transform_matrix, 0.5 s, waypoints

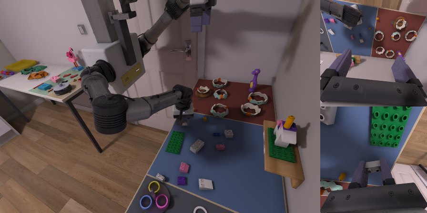R 475 -163 47, 0 0 -100, -93 -37 0, 30. L 524 -46 467, 0 0 -100, 5 100 0, 94. Base. Camera 681 -679 601, -42 66 -62, 89 43 -15
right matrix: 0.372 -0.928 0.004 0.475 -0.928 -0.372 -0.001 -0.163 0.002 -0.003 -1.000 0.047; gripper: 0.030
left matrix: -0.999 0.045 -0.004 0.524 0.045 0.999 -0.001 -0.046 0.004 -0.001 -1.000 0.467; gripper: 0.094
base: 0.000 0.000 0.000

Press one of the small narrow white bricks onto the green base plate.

right matrix: 0.102 -0.995 0.002 0.461 -0.995 -0.102 -0.001 -0.224 0.001 -0.002 -1.000 0.037; gripper: 0.000
left matrix: -0.999 0.045 -0.004 0.523 0.045 0.999 -0.001 -0.046 0.004 -0.001 -1.000 0.467
